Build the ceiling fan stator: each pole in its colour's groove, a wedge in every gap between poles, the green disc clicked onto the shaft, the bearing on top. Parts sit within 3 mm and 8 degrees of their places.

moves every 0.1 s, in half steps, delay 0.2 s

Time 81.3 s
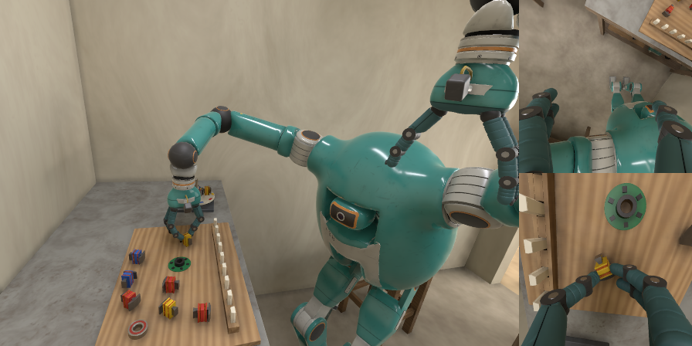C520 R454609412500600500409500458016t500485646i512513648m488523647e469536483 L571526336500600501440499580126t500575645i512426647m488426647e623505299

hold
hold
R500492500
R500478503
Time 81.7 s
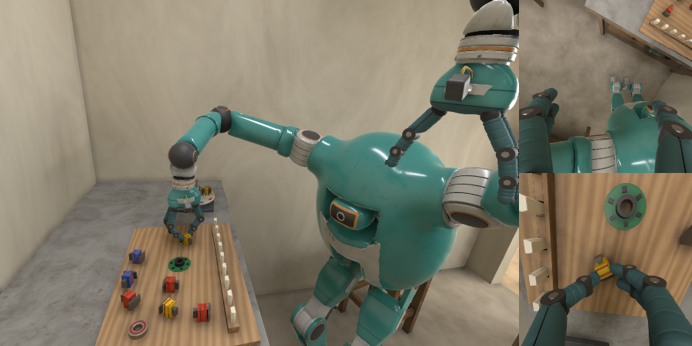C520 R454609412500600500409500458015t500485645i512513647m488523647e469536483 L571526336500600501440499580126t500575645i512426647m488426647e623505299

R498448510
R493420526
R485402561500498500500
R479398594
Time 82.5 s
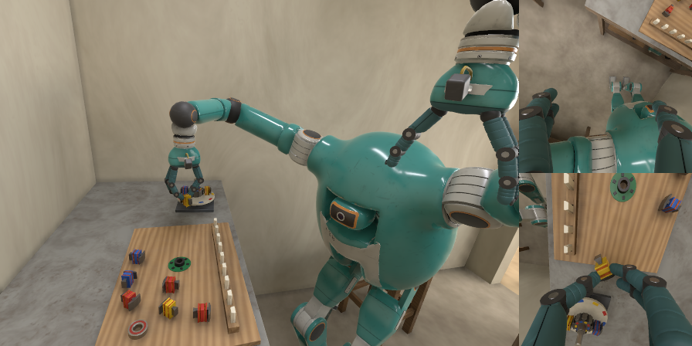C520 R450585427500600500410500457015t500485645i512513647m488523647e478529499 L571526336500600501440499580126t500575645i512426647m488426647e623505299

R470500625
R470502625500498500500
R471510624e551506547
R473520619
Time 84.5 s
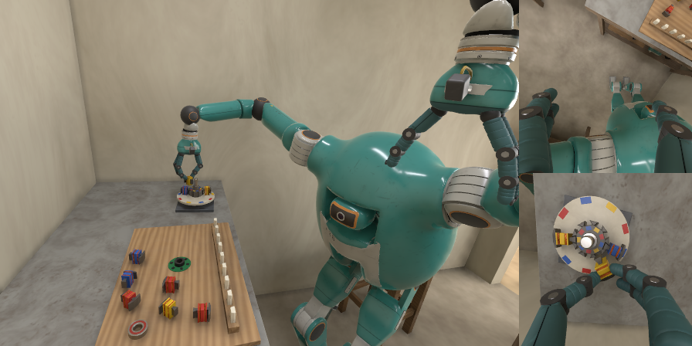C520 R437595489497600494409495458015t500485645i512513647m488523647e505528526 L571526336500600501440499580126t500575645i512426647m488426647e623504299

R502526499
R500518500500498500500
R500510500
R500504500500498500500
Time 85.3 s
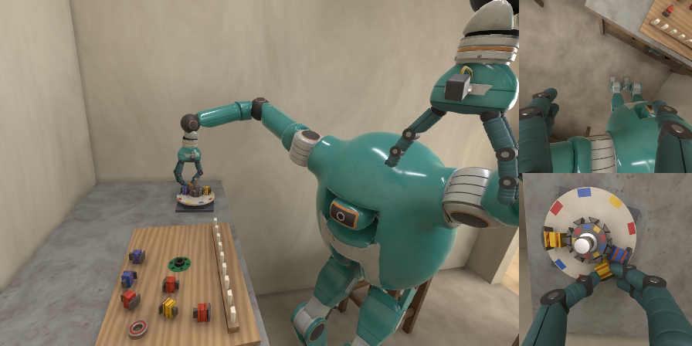C520 R437602489497600494410495457015t500485645i512513647m488523647e504528526 L571526336500600501440499580126t500575645i512426647m488426647e623504299

R499480498t500499500i500501500m500502500
R499464496500498500500t500497499i500502499m500503500
R499448480500492500500t500496499i500503499m500505500
R499442457501482502500t500492500i500510499m500506500
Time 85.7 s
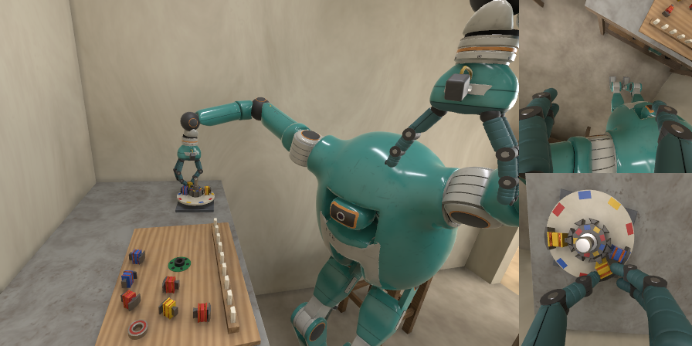C520 R437599488497600494410495457018t500484646i512515648m488523647e504528526 L571526336500600501440499580126t500575645i512426647m488426647e623504299

R497458423503468500500i500508499m500503500
R493478393503454500500m500499500
R492492375504448502500i500502500m500495500
R494498371504446502500m500495500
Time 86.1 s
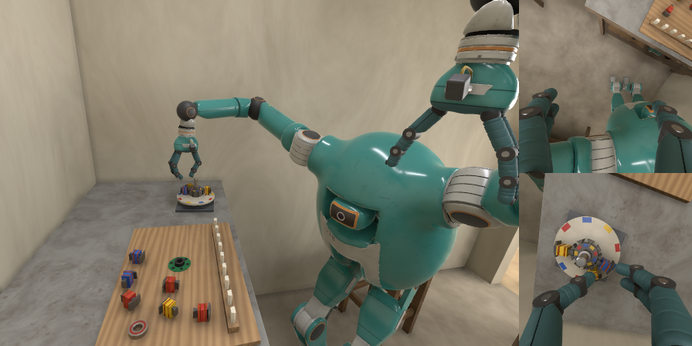C520 R437589476497600495419495441032t500477646i512522647m488528647e500528523 L571526336500600501440499580126t500575645i512426647m488426647e623504299

R495500373503446500500
R494500371503444500500
R492500373501446502500i500499500e438498411
R492500373501446502500
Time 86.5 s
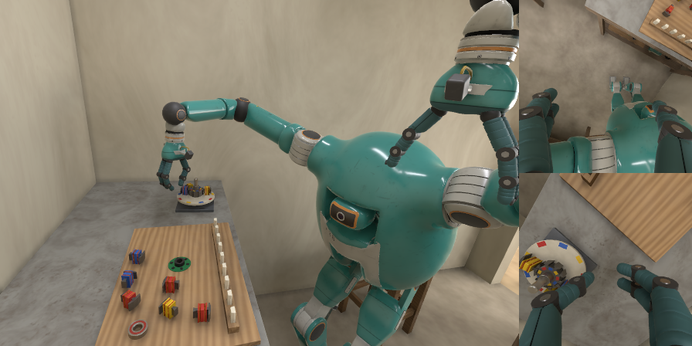C520 R435588449499600497449497414031t500476646i512524647m488524647e485529510 L571526336500600501440499580126t500575645i512426647m488426647e623504299

R493498374501446502500
R494504371503446500500
R493516374503446500500
R493532374500446500500e472514383
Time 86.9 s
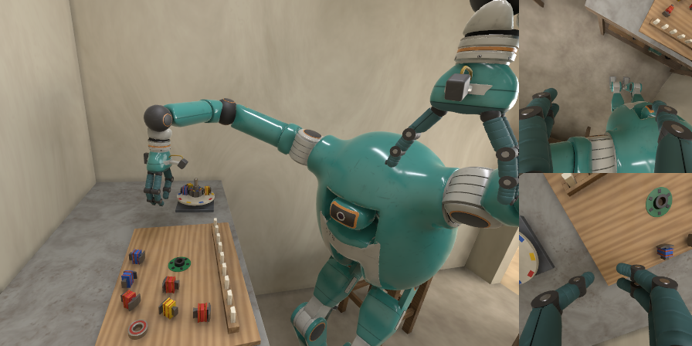C520 R433588424499600498484498401030t500476646i512523647m488523647e472529489 L571526336500600501440499580126t500575645i512426647m488426647e623504299

R494548384500452500500e480524390
R494552404501460502500e489532404
R498544437500474500500e495526437
R499524473498488501500
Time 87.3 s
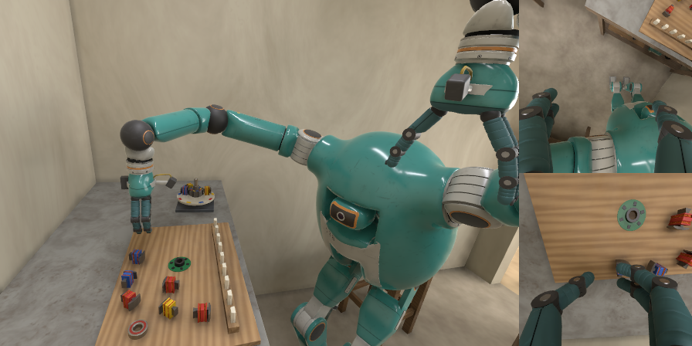C520 R432596395500600500526500403030t500476646i512523647m488523647e466533463 L571526336500600501440499580126t500575645i512426647m488426647e623504299

R499508493498496501500
R500502497
R499500498500500500500
R500500500
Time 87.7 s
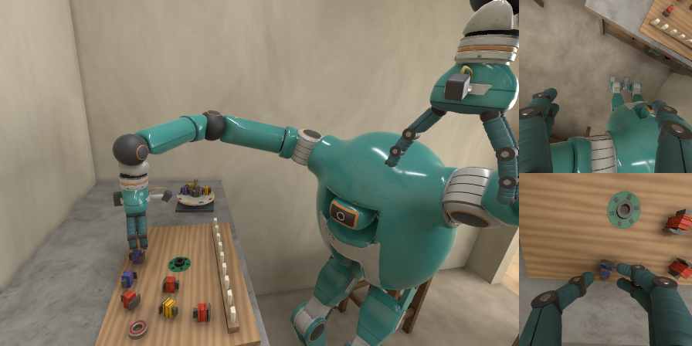C520 R431601389500600500535500406030t500476646i512523647m488523647e465537454 L571526336500600501440499580126t500575645i512426647m488426647e623504299

hold
R501506502
R500514500
R500526500
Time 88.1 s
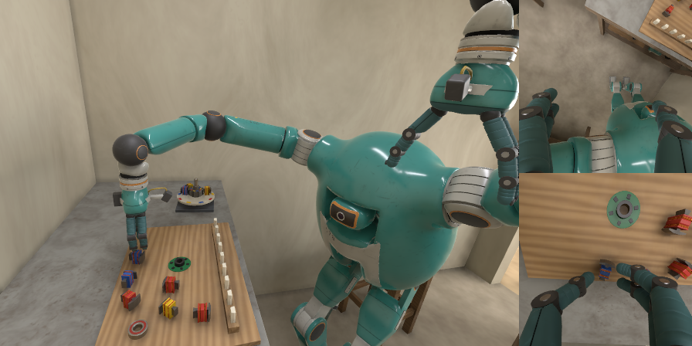C520 R431601388500600500535500406030t500476646i512523647m488523647e465537454 L571526336500600501440499580126t500575645i512426647m488426647e623504299

R500536500
R500530500
R500518500
R500508500
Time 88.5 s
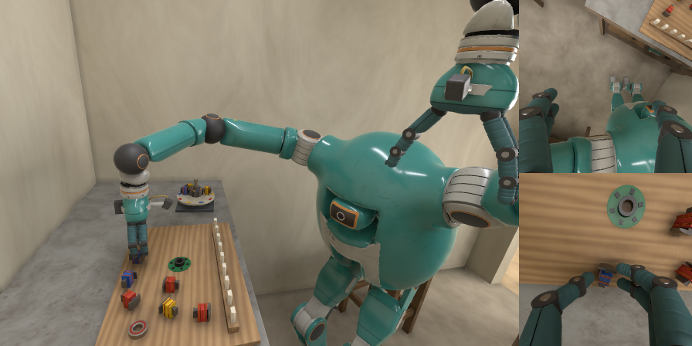C520 R431606388500600500535500406030t500476646i512523647m488523647e465540454 L571526336500600501440499580126t500575645i512426647m488426647e623504299

hold
hold
Rt500509500m500491500
Rt500510500m500488500
hold
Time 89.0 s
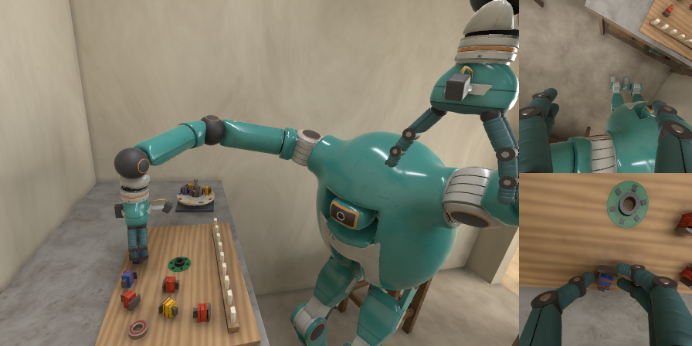C520 R431608388500600500535500406030t500476646i512523647m488523647e465541454 L571526336500600501440499580126t500575645i512426647m488426647e623504299

hold
Rt500503499m500495499
Rt500505499m500492499
Rt500507498m500490498
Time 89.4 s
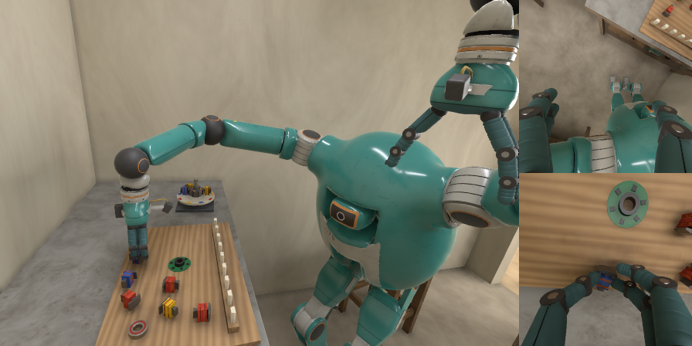C520 R431608388500600500535500406017t500484646i512523647m488514647e465541454 L571526336500600501440499580126t500575645i512426647m488426647e623504299

Rt500508497m500488497
Rt500509496m500487495
Rt500510495m500486493
hold
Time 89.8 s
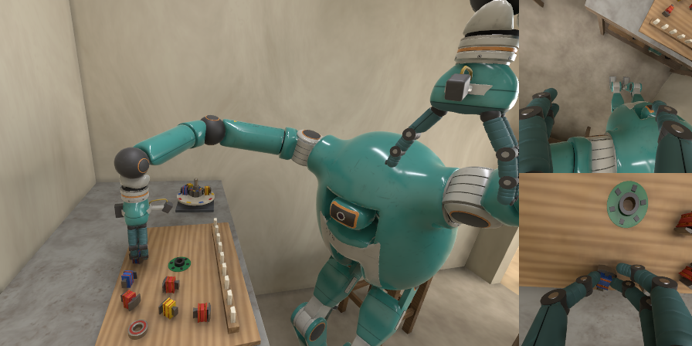C520 R431608388500600500535500406016t500485646i512523647m488513648e465541454 L571526336500600501440499580126t500575645i512426647m488426647e623504299

hold
R500490500
R501476502
R504448512500504500500
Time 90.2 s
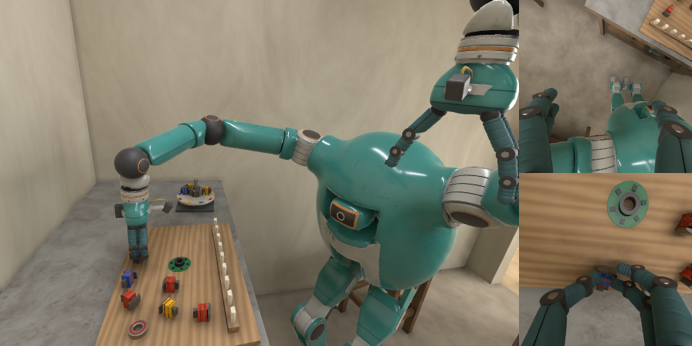C520 R431608388500600500535500406015t500485645i512523647m488513647e465541454 L571526336500600501440499580126t500575645i512426647m488426647e623504299

R508430529500510500500
R516434564500524500500e508458568 Le498500501
R526452595500536500500e514462600
R531476614500542500500e521474615
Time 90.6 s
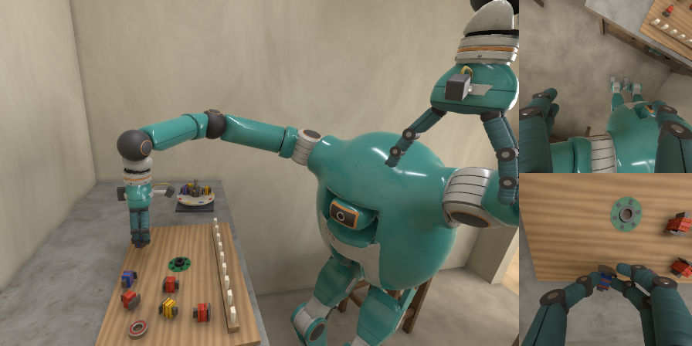C520 R433597393500600500530500404015t500486645i512523647m488513647e465537458 L571526336500600501440499580126t500575645i512426647m488426647e623504299

R531492621502544499500
R532500626500548497500
R535502623500546497500
R534500624502546499500
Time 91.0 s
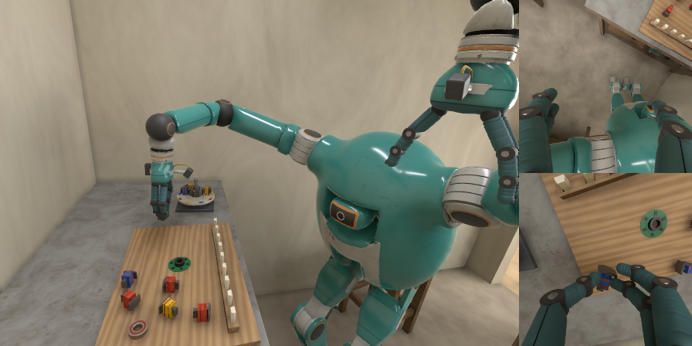C520 R439592418499600500498500400015t500486645i512523647m488513647e470530482 L571526336500600501440499580126t500575645i512426647m488426647e623504299

R534500624502548499500
R533500623500546500500
R531500621500544500500
R530500607502540499500e576504572
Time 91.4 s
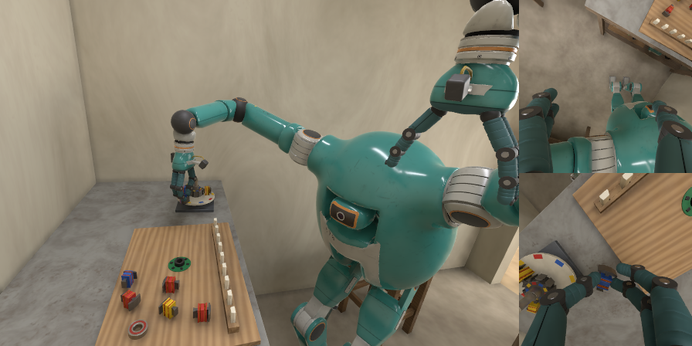C520 R447592445500600500462500407015t500486645i512523647m488513647e483529506 L571526336500600501440499580126t500575645i512426647m488426647e623504299

R525500588500534497500e567504554
R514500553500520497500e541502531
R506500526502510499500
hold
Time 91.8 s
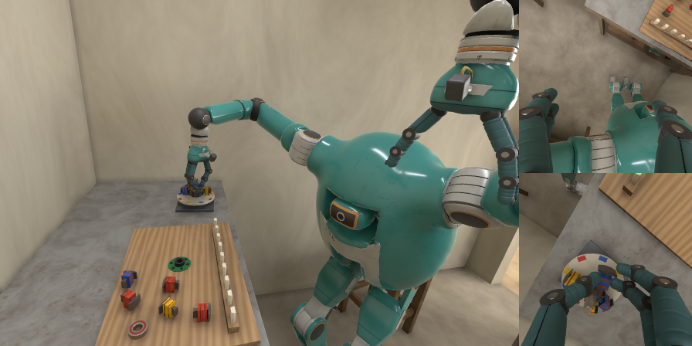C520 R453592467500600499438499421015t500486645i512523647m488513647e500529523 L571526336500600501440499580126t500575645i512426647m488426647e623505299

hold
hold
hold
R500498500498496504500
R500498500498494507500
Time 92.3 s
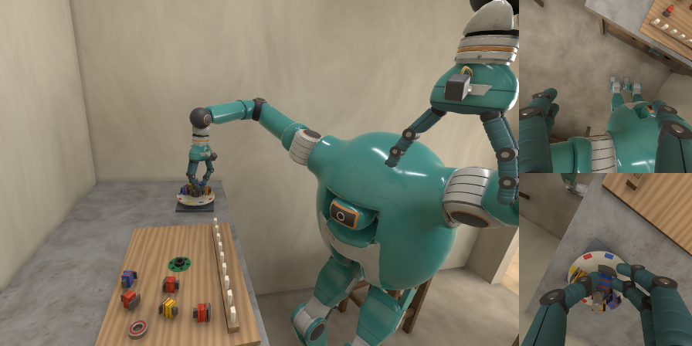C520 R454592468500600500437500423015t500486645i512523647m488513647e502529525 L571526336500600501440499580126t500575645i512426647m488426647e623504299

R500502500498494510500
R500506500499494508500
R500514500498496504500
R500522500498498501500
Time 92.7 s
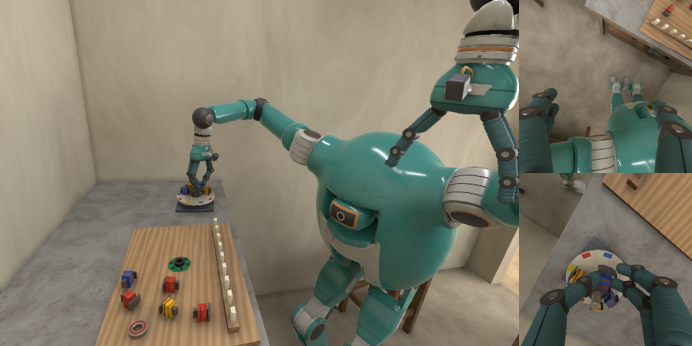C520 R453592468496600499439496421015t500486645i512523647m488513647e504529526 L571526336500600501440499580126t500575645i512426647m488426647e623504299

R500530500
R500530500
R500524500500502500500
R500518500500504500500
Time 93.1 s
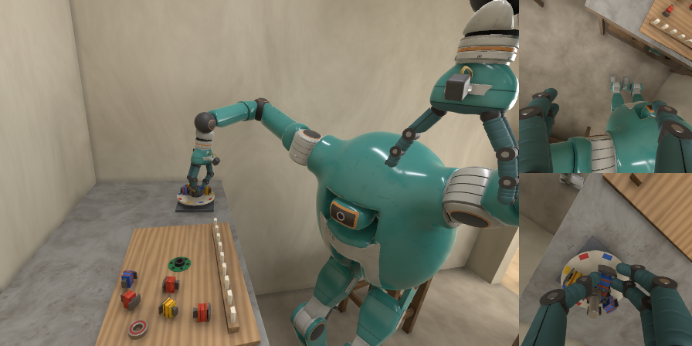C520 R453597468494600498441494419015t500486645i512523647m488513647e504529526 L571526336500600501440499580126t500575645i512426647m488426647e623504299

R498510501
hold
R500500500
hold
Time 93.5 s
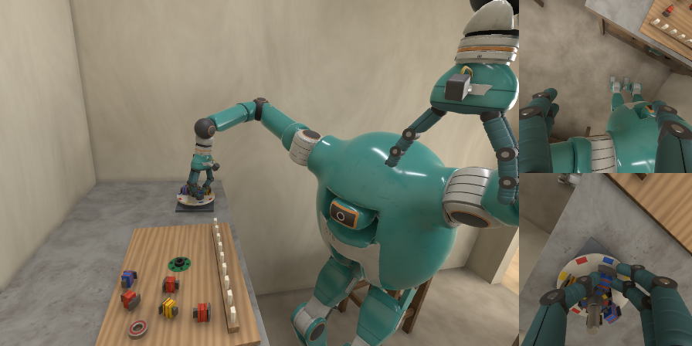C520 R453601468494600498440495420015t500486645i512523647m488513647e504529526 L571526336500600501440499580126t500575645i512426647m488426647e623504299

hold
Rt500500501m500499500
R500496500t500501500m500499500
R500484500t500499500i500502500m500501500
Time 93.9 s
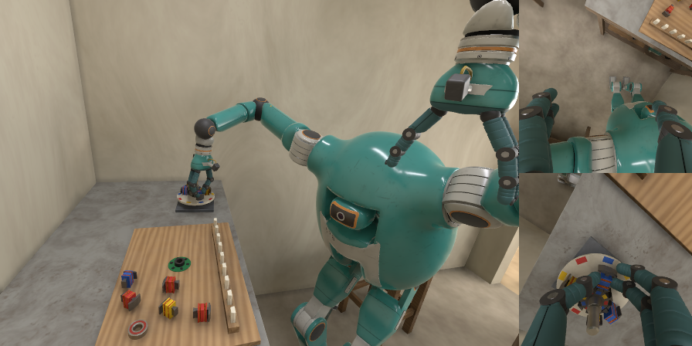C520 R453601468494600498440495420015t500486645i512523647m488513647e504529526 L571526336500600501440499580126t500575645i512426647m488426647e623504299

R500474497t500498499i500503500m500502499
R500472487t500496499i500505500m500503499
R502474470500498500500t500493500i500505500m500509500
R501484435502494499500i500502500m500508500
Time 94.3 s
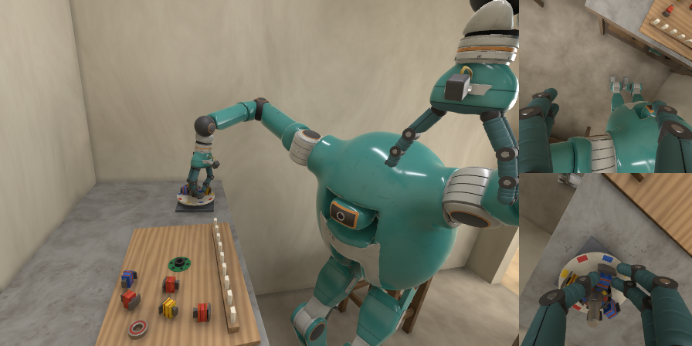C520 R453598468494600498440494420019t500484646i512524647m488515648e504529526 L571526336500600501440499580126t500575645i512426647m488426647e623504299

R502496401503492497500i500498500
R501500381502490499500t500498500i500495500
R501500373500490497500
R502500372500490497500
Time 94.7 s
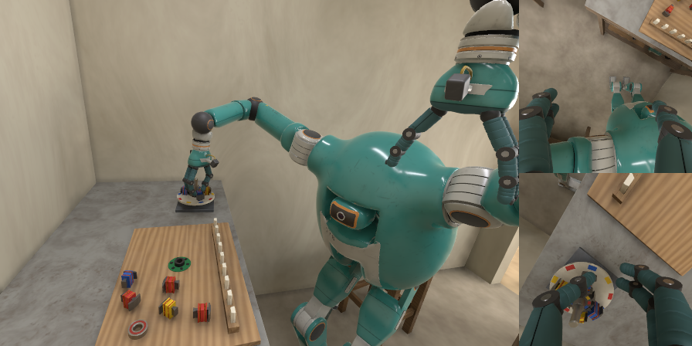C520 R454595455494600499443496418031t500477645i512527647m488523647e495528519 L571526336500600501440499580126t500575645i512426647m488426647e623504299

R504502371500490497500
R501500373502490499500e439498390
R501500371502490499500
R502498372500490500500
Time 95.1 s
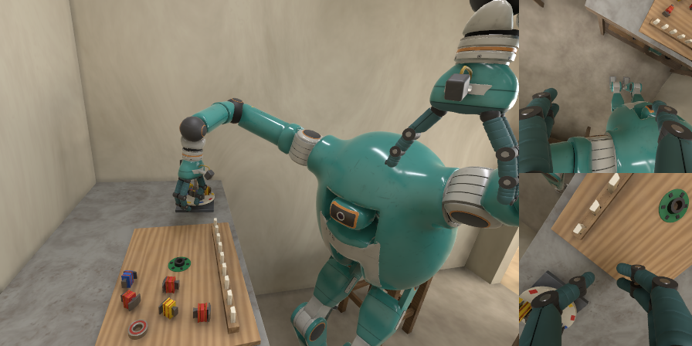C520 R454595427497600499449498414030t500476645i512523647m488523647e477530499 L571526336500600501440500580126t500575645i512426647m488426647e623504299

R503500374499488498500
R503500374499488498500
R503504374500490497500e489510375
R502514375500490497500e499512378
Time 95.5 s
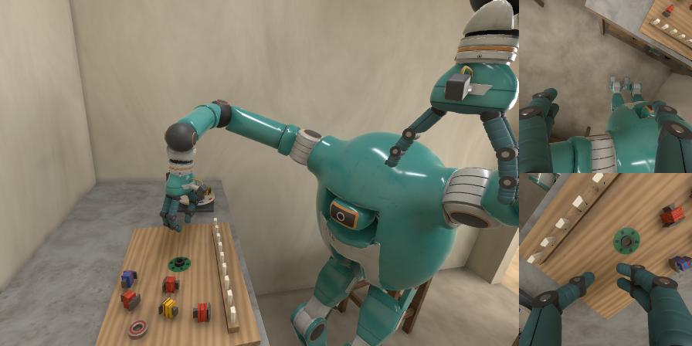C520 R454595399498600500456499410030t500476645i512523647m488523647e467530472 L571526336500600501440499580126t500575645i512426647m488426647e623504299

R501524386500490500500e508518386
R501528419
R501526453498496501500
R498516478
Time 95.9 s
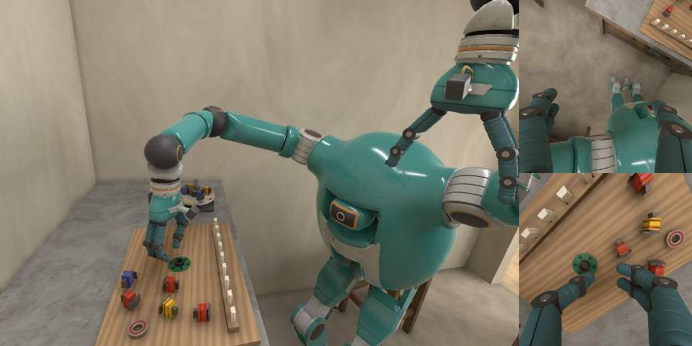C520 R454597373500600501463501407030t500476645i512523647m488523647e467533446 L571526336500600501440499580126t500575645i512426647m488426647e623504299

hold
hold
hold
R501506502
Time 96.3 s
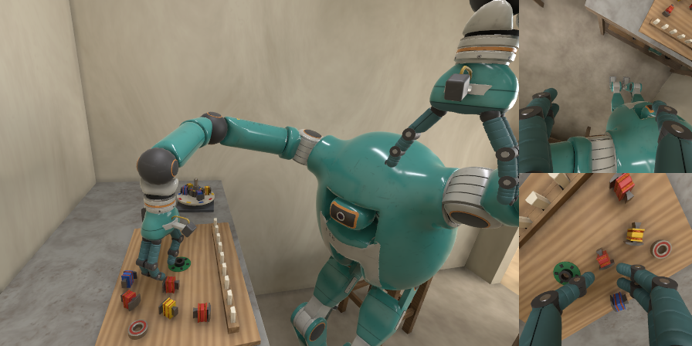C520 R454601366500600500465500407030t500476645i512523647m488523647e468536439 L571526336500600501440499580126t500575645i512426647m488426647e623504299

R503514500
R503526500
R503536500
R503532500499500498500
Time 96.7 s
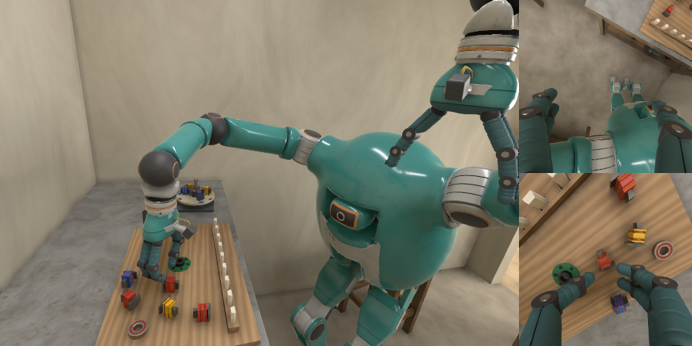C520 R455603366500600500464500407030t500476645i512523647m488523647e468537439 L571526336500600501440499580126t500575645i512426647m488426647e623504299

R501520502
R500508500
hold
hold
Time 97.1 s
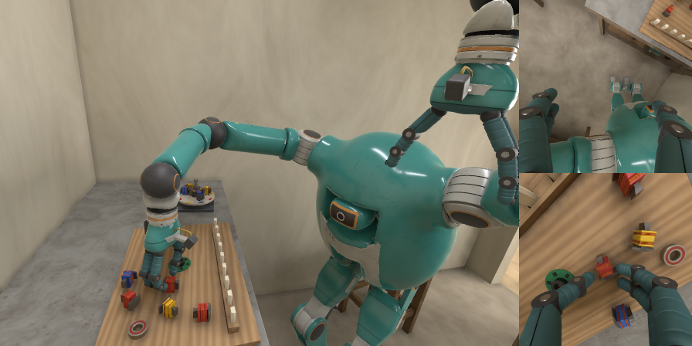C520 R455609367500600500465500407030t500476645i512523647m488523647e467540439 L571526336500600501440499580126t500575645i512426647m488426647e623504299

hold
Rt500510500i500488500
hold
Rt500508500
hold
Rt500504500i500494499
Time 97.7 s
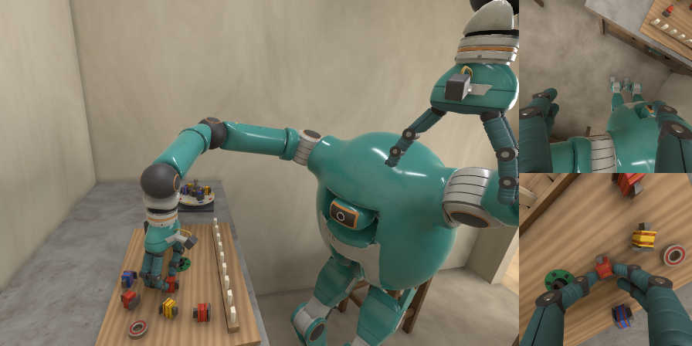C520 R455609366500600500465500407020t500483646i512516647m488523647e467540439 L571526336500600501440499580126t500575645i512426647m488426647e623504299

Rt500505499i500492498
Rt500507498i500490496
Rt500508497i500488495
Rt500509496i500487493
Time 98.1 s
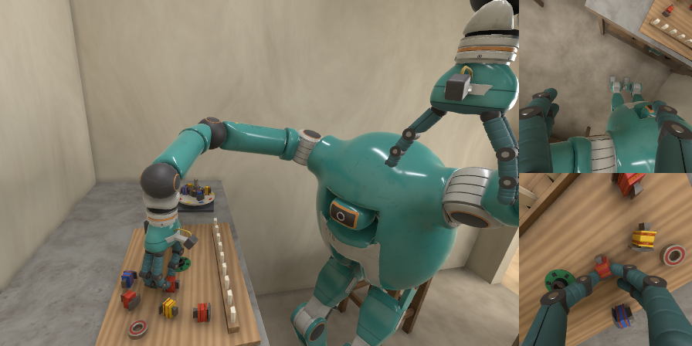C520 R455609366500600499465500407017t500484646i512514648m488523647e467540439 L571526336500600501440499580126t500575645i512426647m488426647e623504299

Rt500510496i500486493
hold
hold
R500490500
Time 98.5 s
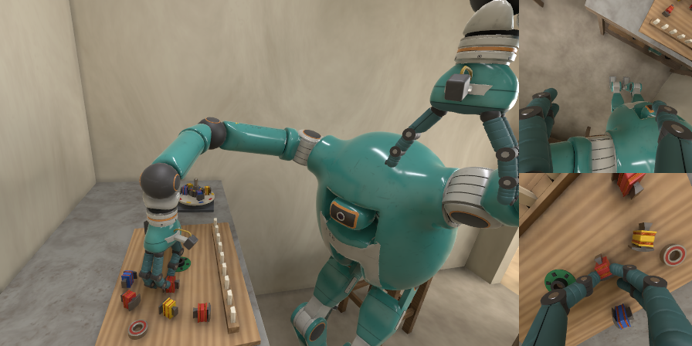C520 R455609366500600500464500407016t500485646i512513647m488523647e467540439 L571526336500600501440499580126t500575645i512426647m488426647e623504299

R500478503
R499448511500504500500
R499422527502508499500e501456527
R494400559502520499500e501442558 Le500500500
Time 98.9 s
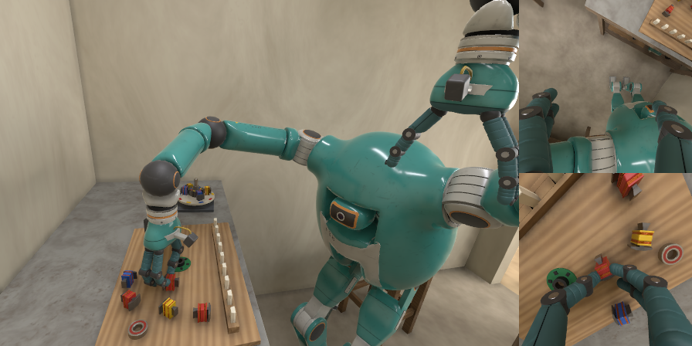C520 R455606367500600499464500407016t500485646i512513647m488523647e467539440 L571526336500600501440499580126t500575645i512426647m488426647e623504299

R491396594500530500500e499446591
R489410617500538500500e502456611
R490436624502540499500e509468613
R489464627502542499500e516482618
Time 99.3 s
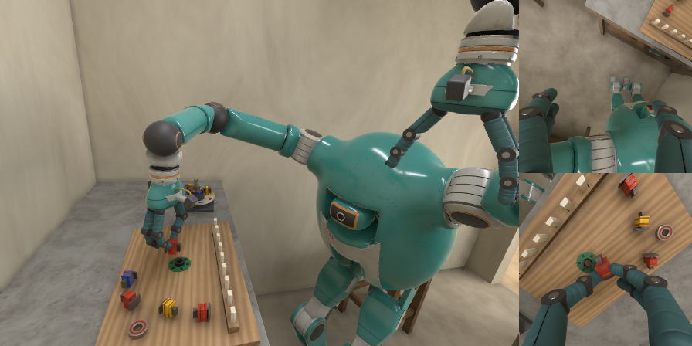C520 R454587379500600499452500412016t500485646i512513647m488523647e467529452 L571526336500600501440499580126t500575645i512426647m488426647e623504299

R488488625502542499500e521498615
R489498627502542499500e529502613
R489498627502542499500
R488498625503540500500
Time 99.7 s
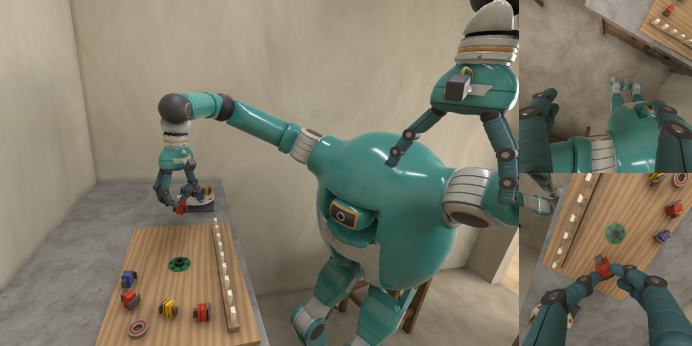C520 R452578406500600499427500431016t500485646i512513647m488523647e470525478 L571526336500600501440499580126t500575645i512426647m488426647e623505299

R488498625503540500500
R488500625502542499500
R488500625500542500500
R489500627500542500500
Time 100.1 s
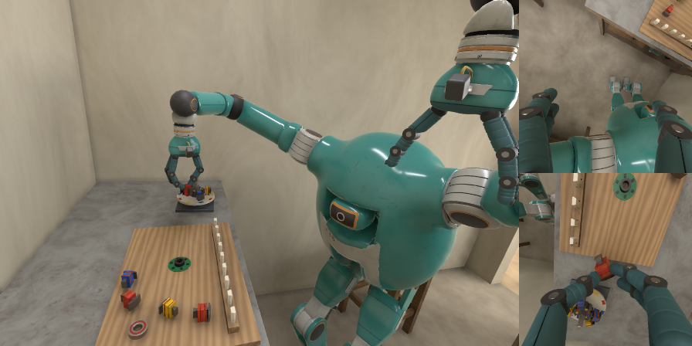C520 R450578434500600500410500457016t500485646i512513647m488523647e480526501 L571526336500600501440499580126t500575645i512426647m488426647e623505299

R489500627502542499500
R488500625502540499500
R488504625501540502500e561512551
R489520617501538502500e555516543
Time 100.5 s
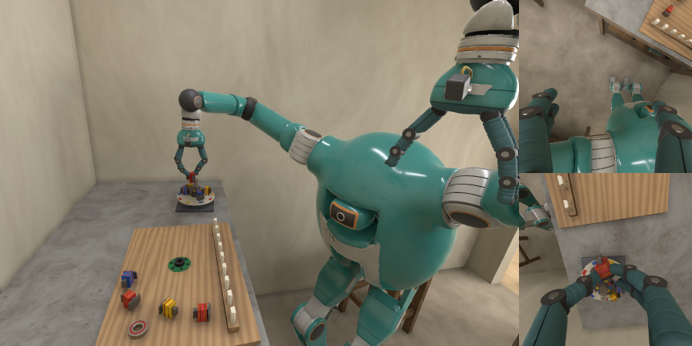C520 R447578461500600500401500488016t500485646i512513647m488523647e494528518 L571526336500600501440499580126t500575645i512426647m488426647e623505299

R491540603500534500500
R492556573502524499500
R497558541503514500500
R498540517
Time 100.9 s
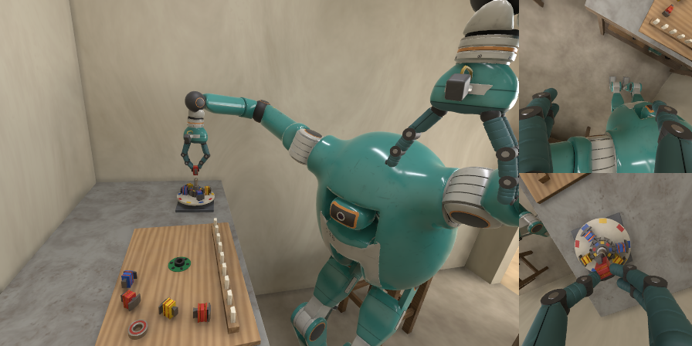C520 R445582487500600500401500516016t500485646i512513647m488523647e507531528 L571526336500600501440499580126t500575645i512426647m488426647e623504299

R498518504
R499506498
R500502497500500500500
hold
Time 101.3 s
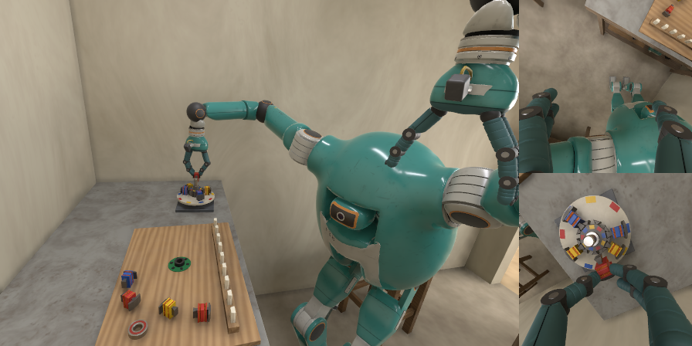C520 R445591493500600501403500522016t500485646i512513647m488523647e509531529 L571526336500600501440499580126t500575645i512426647m488426647e623504299

hold
R501500502498502501500
R501502502497504500500
R503510503497506500500
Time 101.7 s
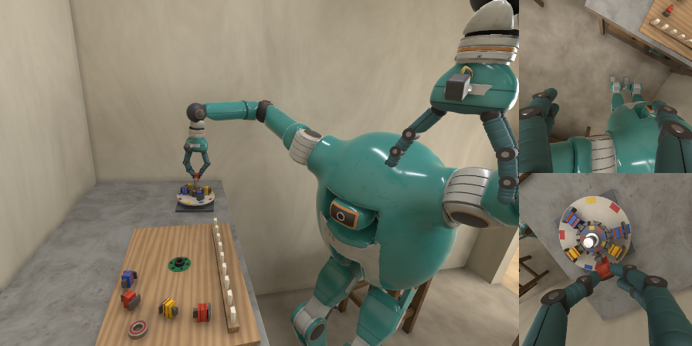C520 R445591492500600501403500523016t500485646i512513647m488523647e509531529 L571526336500600501440499580126t500575645i512426647m488426647e623504299

R501518502496506501500
R501524502
R501528502
R500530500
